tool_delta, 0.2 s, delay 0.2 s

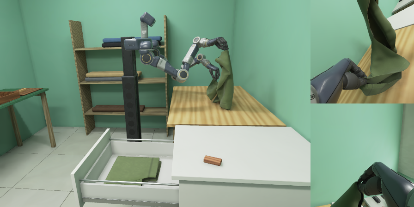R 508 94 1544, 54 64 -54, 46 -77 -45, 0, tips 14 38 125, 21 52 126, 3 51 126, -12 47 122, -28 49 109. L 512 365 1805, 16 98 -14, -71 21 67, 0, tips 15 -42 125, 22 -52 126, 4 -52 126, -12 -47 122, -28 -49 109. Base. Camera 747, -1 30 95, 100 4 0

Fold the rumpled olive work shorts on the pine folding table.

R500500500t505534483i499481491m502489494r500500500l500500500 L500500500t504466483i497520491m501511495r500500500l500500500 B500500500
